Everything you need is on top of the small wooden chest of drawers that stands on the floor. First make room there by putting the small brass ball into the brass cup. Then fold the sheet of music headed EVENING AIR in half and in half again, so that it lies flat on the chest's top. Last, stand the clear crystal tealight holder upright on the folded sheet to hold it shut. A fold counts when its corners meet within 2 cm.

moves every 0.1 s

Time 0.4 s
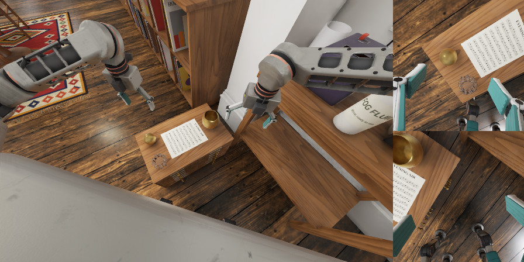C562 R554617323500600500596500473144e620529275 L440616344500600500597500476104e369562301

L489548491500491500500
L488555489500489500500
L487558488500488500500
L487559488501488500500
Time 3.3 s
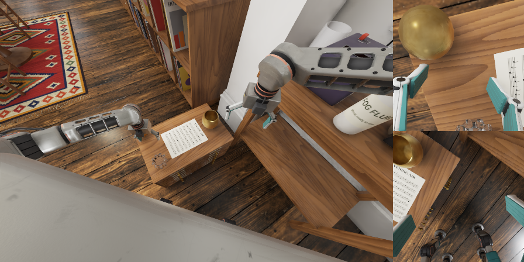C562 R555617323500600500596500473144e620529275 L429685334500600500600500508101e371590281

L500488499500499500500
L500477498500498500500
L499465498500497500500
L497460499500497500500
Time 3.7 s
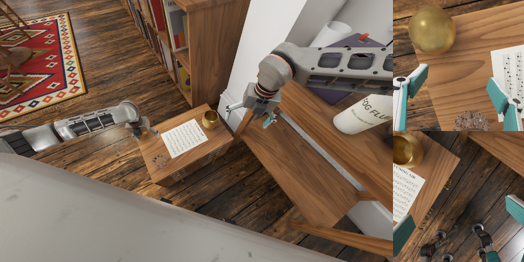C562 R555617323500600500596500473144e620529275 L429677334500600500599500510101e369587281

L489465507500497500500
L480474516499497500500
L472486525499497500500
L469495529499497500500
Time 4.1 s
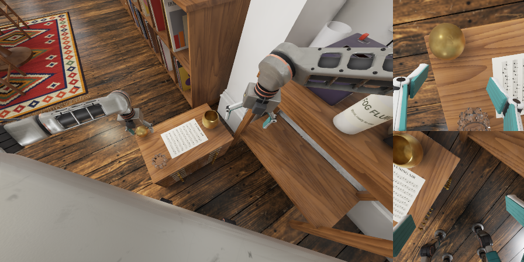C562 R555617323500600500596500473144e620529275 L422669339500600500599500514101e365580283

L471508528500497499500
L475520524
L484532515
L492538507
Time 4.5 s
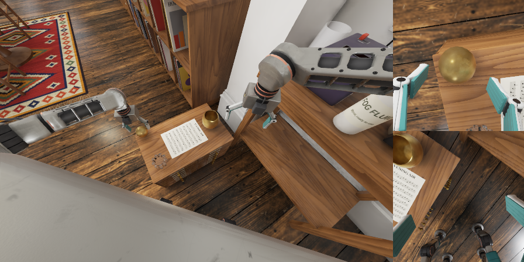C562 R555617323500600500596500473144e620529275 L415674347501600500599499516101e366581283

L498536502
L500530500
L500518500
L500509499
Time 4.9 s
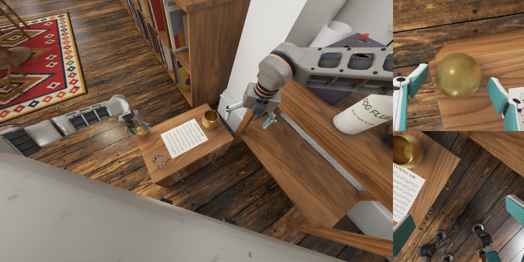C562 R555617323500600500596500473144e620529275 L414685347501600500599499516101e370587283

hold
hold
hold
L500500500500500500470
hold
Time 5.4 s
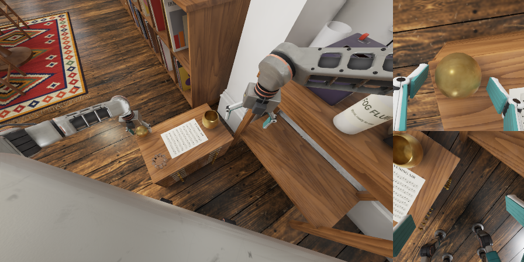C562 R555617323500600500596500473144e620529275 L414685347501600500599499516101e370587283

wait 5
L500500500500500500495
hold
hold
hold
hold
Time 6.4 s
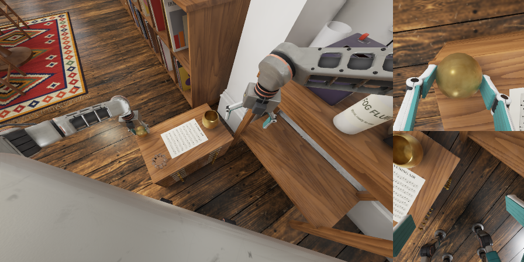C562 R555617323500600500596500473144e620529275 L414685347501600500599499516075e370587283

L500489500500499500500
L501477501500498500500
L502460502500497500500
L503449501500496500500
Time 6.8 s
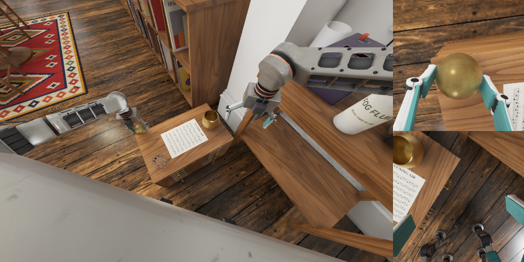C562 R555617323500600500596500473144e620529275 L415679347501600500598499518075e368584283

L510444502499496500500
L518444503499496500500
L531449506499496500500
L541458507499495501500
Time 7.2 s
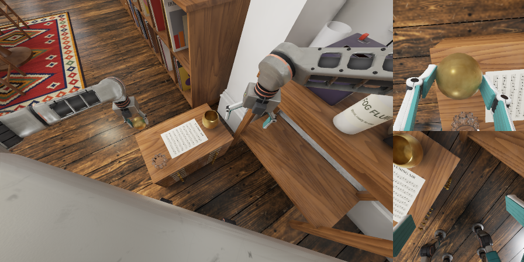C562 R555617323500600500596500473144e620529275 L422659348501600500597499523075e365577286

L551470509500495500500
L558481510500495500500
L560490510500496500500
L562495511500496500500
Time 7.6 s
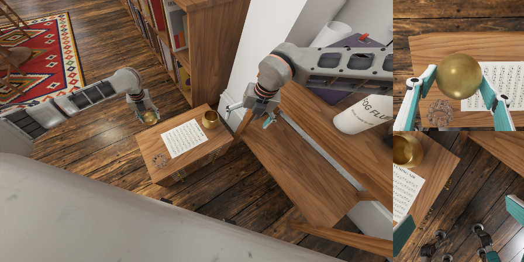C562 R555617323500600500596500473144e620529275 L441652352500600500596500529075e375581295

L562498511500496500500
L562500511501495500500
L562500510501495500500
L562500510501495499500
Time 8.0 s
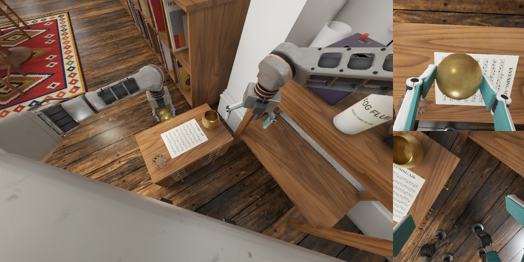C562 R555617323500600500596500473144e620529275 L462652355499600500594501534075e393585304

L562499511500496499500
L562499511500496499500
L562499511500496500500
L562499510501495500500
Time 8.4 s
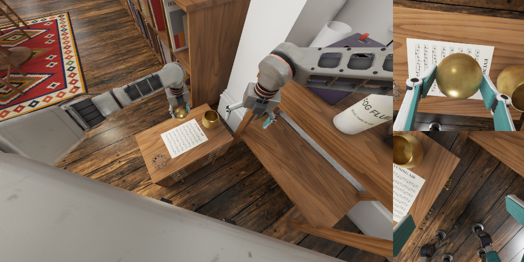C562 R555617323500600500596500473144e620529275 L484652359500600499592501539075e412587311

L562499510501496500500
L562499510501496500500
L562499511501496500500
L562499511501495499500
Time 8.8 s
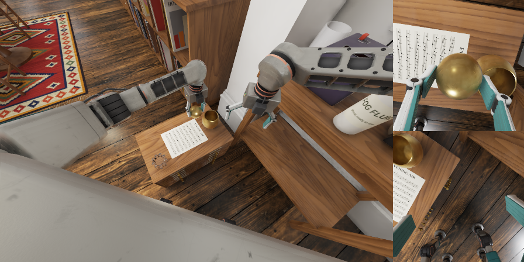C562 R555617323500600500596500473144e620529275 L505652363499600499590501544075e434585314

L559499510501495499500
L554500509501496499500
L544500507501497500500
L534499506
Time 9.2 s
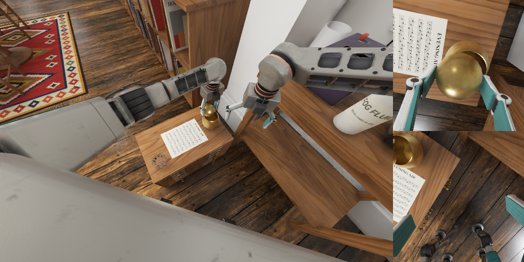C562 R555617323500600500596500473144e620529275 L523652365499600499588501548075e456578313

L519499504
L509499502501499499500
hold
hold
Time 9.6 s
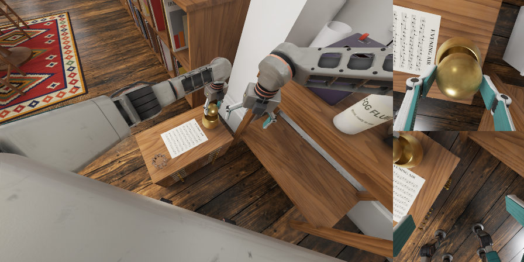C562 R555617323500600500596500473144e620529275 L526652366500600500587500549075e462576313

hold
L500508500
L500518500
L500526499
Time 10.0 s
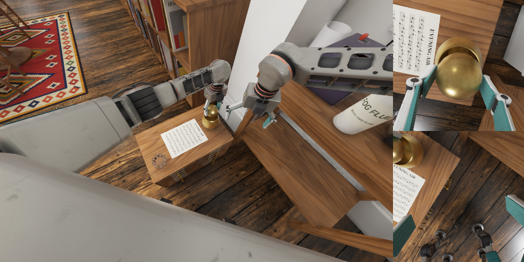C562 R555617323500600500596500473144e620529275 L526656366500600499587500549075e463576312

L500526499
L500523500
L500519500
L500512500
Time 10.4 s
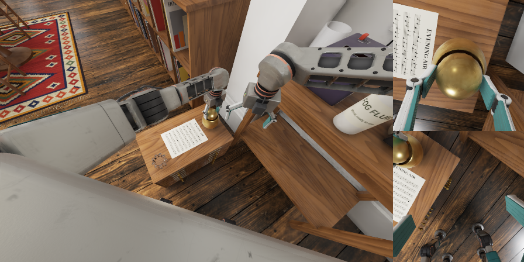C562 R555617323500600500596500473144e620529275 L526663366500600499587500549075e468576309

hold
hold
hold
L500501500500500500535
hold
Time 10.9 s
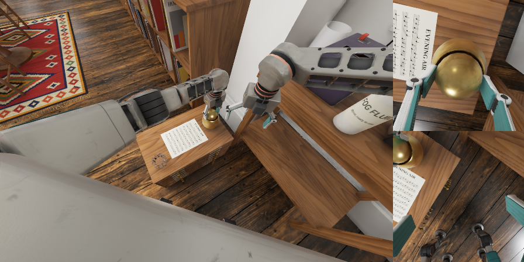C562 R555617323500600500596500473144e620529275 L526665366500600500587500549075e468576309

L500500500
hold
hold
hold
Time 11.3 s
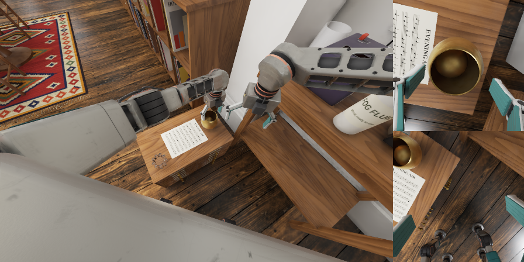C562 R555618323500600500596500473144e620529275 L526665366500600500587500549110e469576309

hold
hold
L498493499
L495482497
L486476492
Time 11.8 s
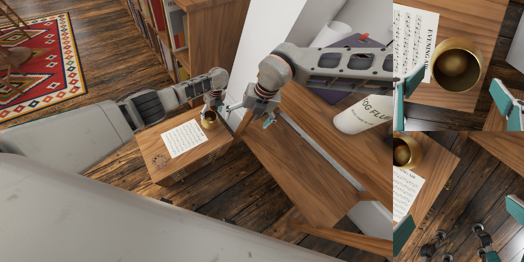C562 R555617323500600500596500473144e620529275 L525662365500600500587500549110e466578310

L472480485
L458489478e433526505
L448497472e427526501
L443501469
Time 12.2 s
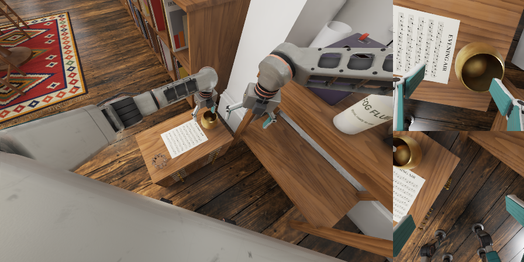C562 R555618323500600500596500473144e620529275 L512657358500600501587499549110e444586312

L441508467
L442515468
L445524469
L451528472
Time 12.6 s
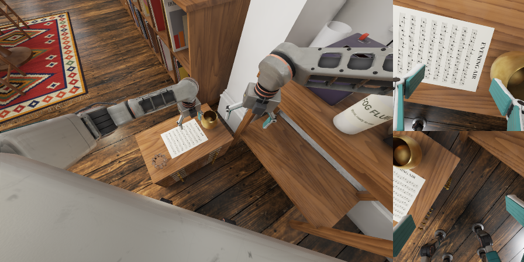C562 R555617323500600500596500473144e620529275 L492663347501600501587499549110e420593307

L460526478
L471520484
L484512491
hold
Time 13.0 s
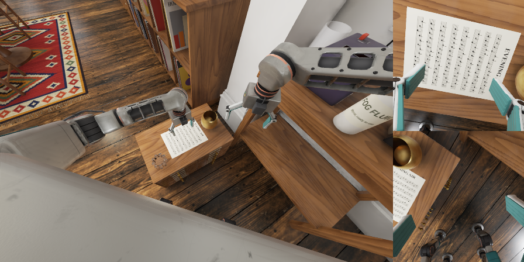C562 R555617323500600500596500473144e620529275 L483669342500600500587500549110e409596302

hold
L499500500
hold
L500503500
L500513500
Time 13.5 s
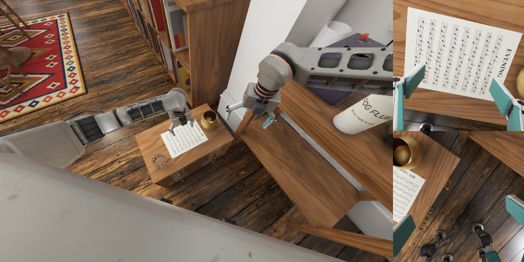C562 R555617323500600500596500473144e620529275 L483670342500600500587500549110e409596301

L500526500
L500536500
L500540501
L500540501
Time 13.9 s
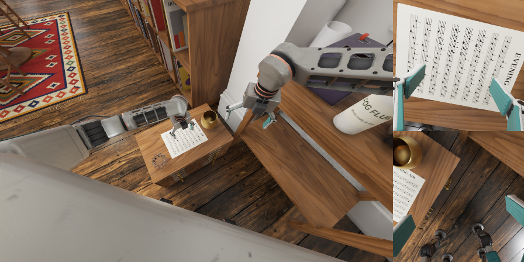C562 R555617323500600500596500473144e620529275 L482682342500600499587501549110e412599299

L499539500
L500533500
L500525499
L500514499
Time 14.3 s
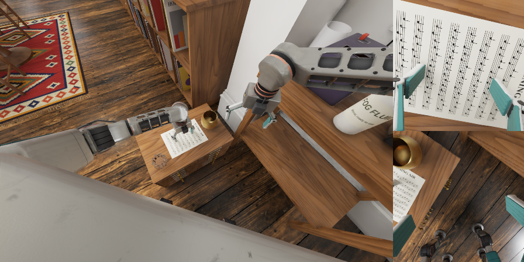C562 R555617323500600500596500473144e620529275 L483693342500600499587500549110e416603296

hold
hold
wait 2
L500502500500500501500
hold
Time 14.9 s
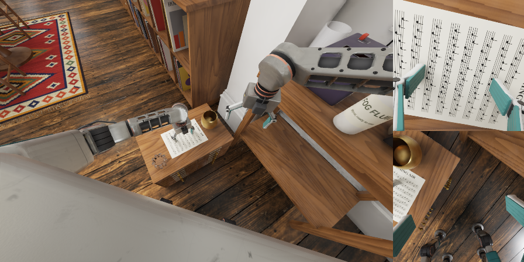C562 R555617323500600500596500473144e620529275 L482694342500600500587500549110e416603296

hold
L500502500
hold
hold
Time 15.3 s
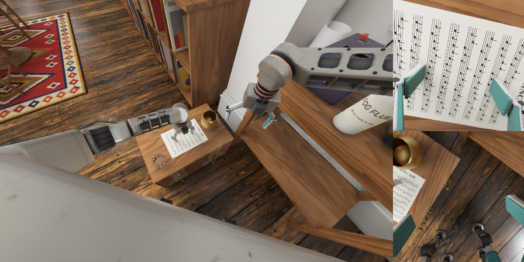C562 R555617323500600500596500473144e620529275 L482694342500600500587500549110e417603296

hold
L500502500500500500490
L500502500500500500490
L500503500500500500490
L499504499500500501490
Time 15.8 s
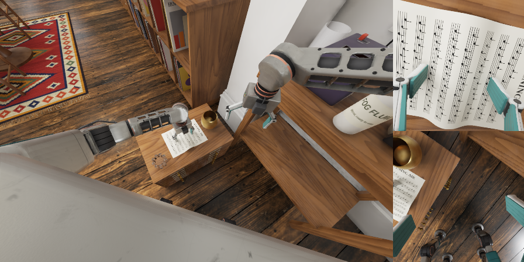C562 R555618323500600500596500473144e620529275 L483693343500600500587500549102e417603296

L499504499500500501490
L499503499500500500490
L498504499499500500490
L498504499499500500490
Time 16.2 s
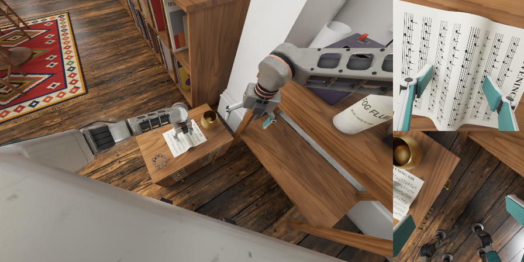C562 R555618323500600500596500473144e620529275 L483693343500600500587500549087e416603296

L499504499500500500490
L499504499500500501490
L499504499500500501490
L499504499500500500490
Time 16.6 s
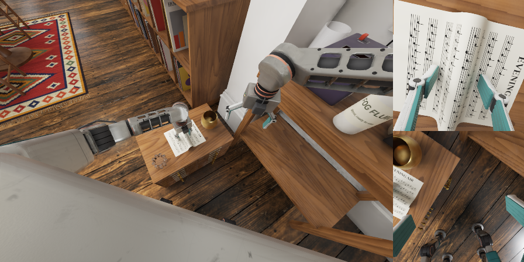C562 R554618323500600500596500473144e620529275 L483692343500600500587500549070e416603297

L498504499500500500490
L498503499499500500490
L499504499499500500493
L499503499
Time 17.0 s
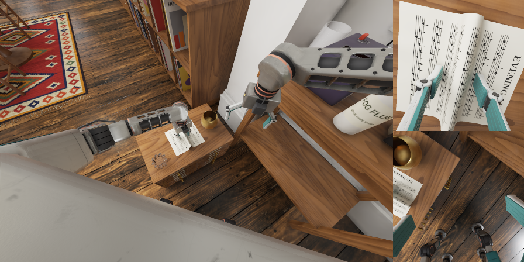C562 R555617323500600500596500473144e620529275 L483692342500600500587500549055e416603296

L498503499500500501500
hold
hold
hold
L499497500500500500490
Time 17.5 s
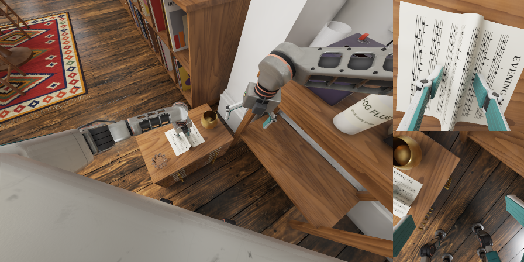C562 R555617323500600500596500473144e620529275 L483692342500600500587500549055e416603296

L499493499500500500490
L499489499500500500490
L500486499500500500490
L499486500500500501490
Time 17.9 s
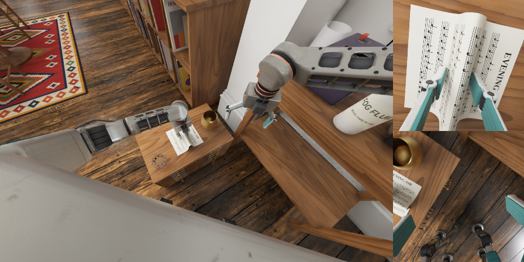C562 R555617323500600500596500473144e620529275 L482688342500600501587500549039e414602297

L500486500499500501490
L500486500499500500490
L500487499499500500490
L499492499500500500490
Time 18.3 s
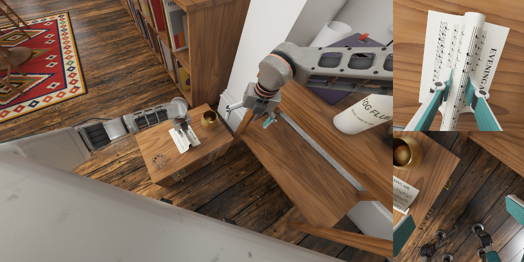C562 R555617323500600500596500473144e620529275 L482683342500600500587500549019e413601298

L500496499500500500490
L500500500500500500493
L500501500500500500494
hold
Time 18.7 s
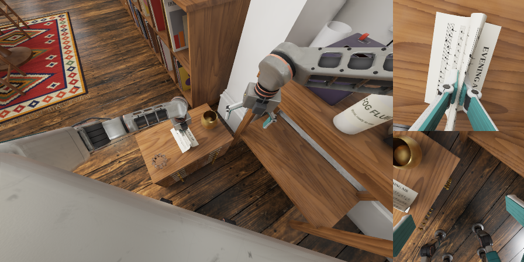C562 R555617323500600500596500473144e620529275 L482682342500600500587500549004e413601298

L500500500500500500495
hold
hold
hold
L502496501503500494500
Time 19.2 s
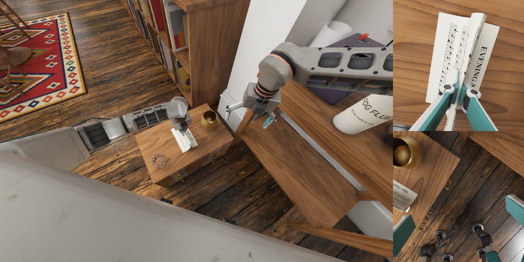C562 R555617323500600500596500473144e620529275 L482682342500600500587500549002e413601298

L505491502507500488500
L507486503509500482500
L508484504510500480500
L508484505510500480500
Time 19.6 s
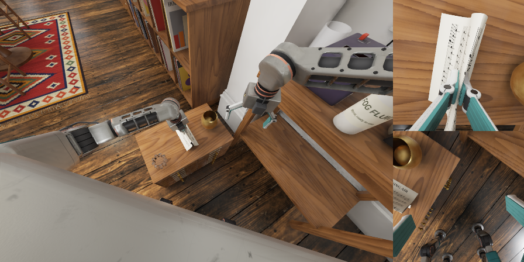C562 R555617323500600500596500473144e620529275 L485678343519598510585478548002e403601293

L507485504511500480500
L508487504511500481500
L507491504511500481500
L506497503511500481500
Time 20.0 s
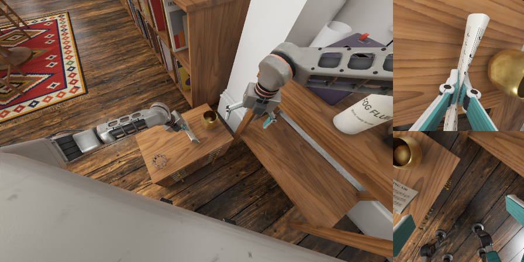C562 R555617323500600500596500473144e620529275 L487673345540589522577454544002e392602286

L503503502511500480500
L501506500511500480500
L499508500511500481500
L497511499510500483500
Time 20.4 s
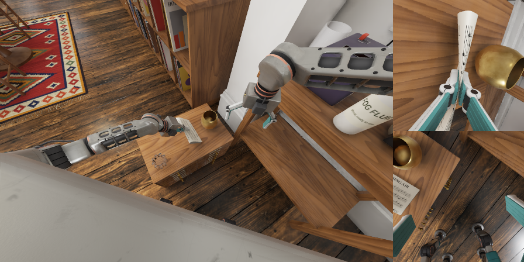C562 R555617323500600500596500473144e620529275 L488675345559574532565433536002e385603277

L494516497508500486500
L491522495505500490500
L487527493503499495500e494498497
L486528493e496498500
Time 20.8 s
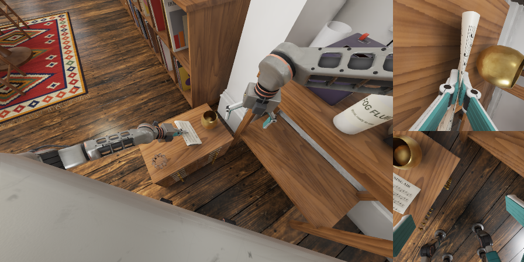C562 R555617323500600500596500473144e620529275 L484683343566565537557424532002e381603273

L487525493501500499500e498498502
L492517495e499498502
Le500499501
hold
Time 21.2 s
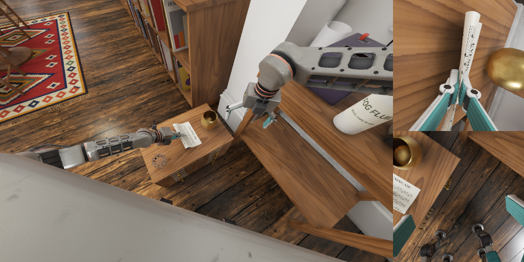C562 R555617323500600500596500473144e620529275 L482688342567564537556423531002e381602274

hold
L500500500
L500499500500500500538
L502496501
L504492502
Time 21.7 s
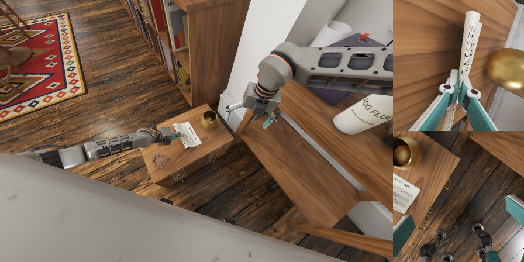C562 R555617323500600500596500473144e620529275 L482688342567564537556424531006e381602273

L505489503
L505489503
L503492502
L501495499
